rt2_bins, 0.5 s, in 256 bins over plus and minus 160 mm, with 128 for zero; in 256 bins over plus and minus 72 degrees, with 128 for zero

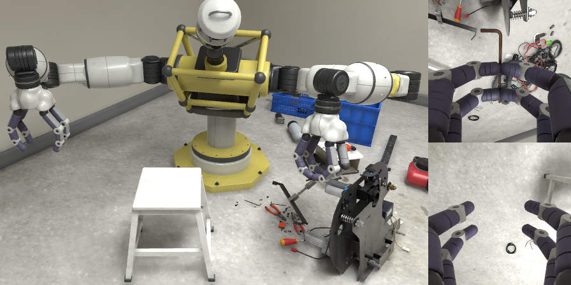R 780 -590 512, 0 0 -100, -16 99 0, 105, tips 29 -65 234, 29 65 235, -29 65 235, -29 -65 235. L 790 466 497, 23 1 -97, 67 72 17, 0, tips 29 11 210, 29 -10 210, -29 -10 210, -29 11 211. Camera 1892 290 1221, -86 -15 -49, -18 98 2

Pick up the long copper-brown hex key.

0 128 128 128 128 128 128 122 128 128 128 128 128 128 128 128 128 128 128 128 120 204 127 108 105 137 255 128 128 128 128 128 128 128 128 128 128 128 128
